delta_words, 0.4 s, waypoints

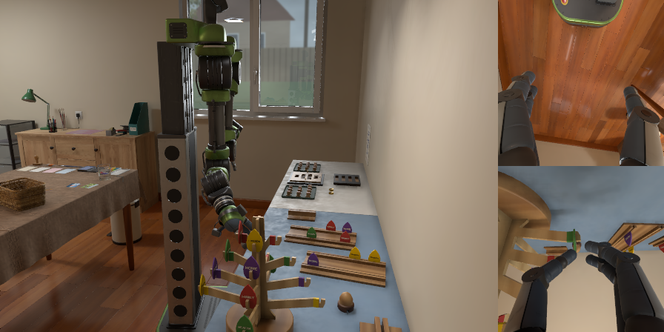R 27 490 989, 66 73 -19, 22 5 97, 12, tips 0 -15 145, 12 14 146, -12 14 146. L -155 517 2048, 0 100 0, -100 0 5, 126, tips 0 75 145, 12 -74 147, -12 -74 147. Base. Camera 1404, 0 24 97, 100 0 0

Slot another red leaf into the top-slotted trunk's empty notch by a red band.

R right 138 down 5 away 103 tipaway 2 cw 1 open 2t500499500i500500500m500500500 L right 0
